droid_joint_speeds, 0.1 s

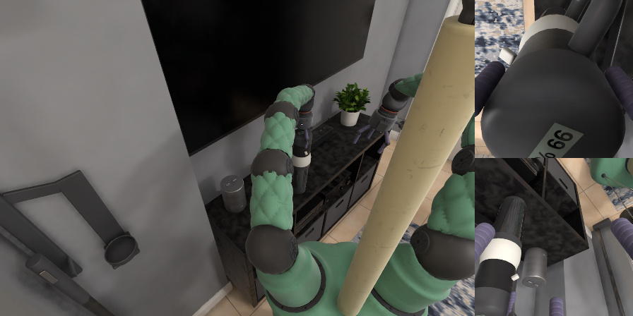R joints 7 30 10 83 -5 58 -132, 580 -218 443, -3 28 -96, -79 -59 -15, 102. L joints -14 62 9 44 -21 70 6, 699 26 386, 0 0 -100, 27 96 0, 91. Torso joints 385. Camera -267 176 1116, 75 13 -64, 8 -99 -11

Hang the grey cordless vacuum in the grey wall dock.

[0.00, 0.00, -0.02, 0.02, 0.00, 0.01, 0.00, 0.00, 0.00, -0.02, 0.01, 0.00, 0.00, 0.01, 0.00, 0.20, -0.007]
